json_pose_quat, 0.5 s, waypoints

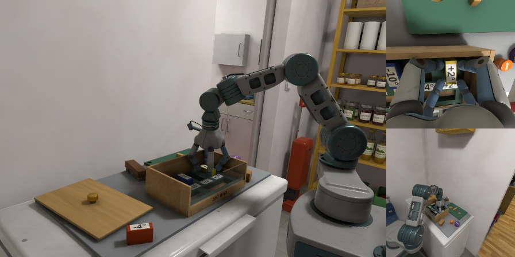R 506 -60 65, 4 -14 -99, -84 -54 4, 50, tips 0 -34 157, 34 0 157, 0 35 156, -34 0 157. Base. Camera 76 836 465, 48 -84 -25, -86 -50 6
{"arm": {"position": [0.506, -0.060, 0.065], "rotation": [0.053, 0.876, -0.476, 0.054], "gripper": 0.050, "thumb": [0.000, -0.034, 0.157], "index": [0.034, 0.000, 0.157], "middle": [0.000, 0.035, 0.156], "ring": [-0.034, 0.000, 0.157]}, "base": [0.000, 0.000, 0.000]}

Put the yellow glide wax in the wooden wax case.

{"arm": {"position": [0.502, -0.052, 0.117], "rotation": [0.048, 0.879, -0.471, 0.059], "gripper": 0.052, "thumb": [0.000, -0.037, 0.157], "index": [0.036, 0.000, 0.157], "middle": [0.000, 0.036, 0.156], "ring": [-0.036, 0.000, 0.157]}}
